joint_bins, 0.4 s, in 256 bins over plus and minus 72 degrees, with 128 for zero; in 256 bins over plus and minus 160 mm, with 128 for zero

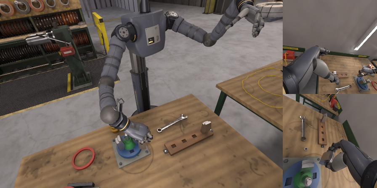R joints 31 44 2 65 70 -87 -61, 553 -473 142, -2 3 -100, 69 72 0, 31, tips 15 24 124, 24 70 126, 6 70 125, -11 42 56, -22 42 51. L joints 64 18 -11 92 62 -90 52, 617 95 515, -4 -80 -59, -100 7 -2, 96, tips 15 12 123, 21 -106 124, 4 -106 125, -13 -107 122, -28 -104 102. Torso joints 827. Camera 886 -656 722, -65 42 -63, 61 79 -10

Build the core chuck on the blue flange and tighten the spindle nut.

153 131 113 91 132 104 74 41 128 128 128 128 128 128 128 128 128 128 128 128 128 128 128 128 128 128 128 128 128 128 255 128 128 128 128 128 128 128 128 128 128 128 128 128 128 128 128
